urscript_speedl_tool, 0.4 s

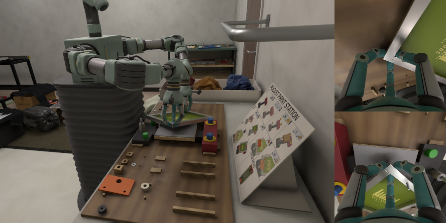R 2 419 853, -7 98 -20, -81 7 59, 20, tips 0 -17 146, 15 9 146, -17 10 146. L 74 489 1160, -5 98 -18, 9 -17 -98, 21, tips 0 20 146, 17 -9 146, -14 -8 146. Base. Camera 521, -2 39 92, 100 6 0

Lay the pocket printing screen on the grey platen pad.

speedl(in_tool([0.016, 0.003, -0.022, -0.04, -0.20, 0.02]), a=5) # right
rq_move(246) # right
set_thumb([0.000, 0.000, 0.000]) # right
set_index([-0.002, 0.002, 0.000]) # right
set_middle([0.000, 0.000, 0.000]) # right
speedl(in_tool([-0.006, 0.012, -0.088, 0.18, 0.08, 0.03]), a=5) # left
rq_move(244) # left
set_thumb([0.003, 0.000, -0.002]) # left
set_index([0.000, 0.000, 0.000]) # left
set_middle([0.000, 0.000, 0.000]) # left
set_base([0.000, 0.000, 0.000])
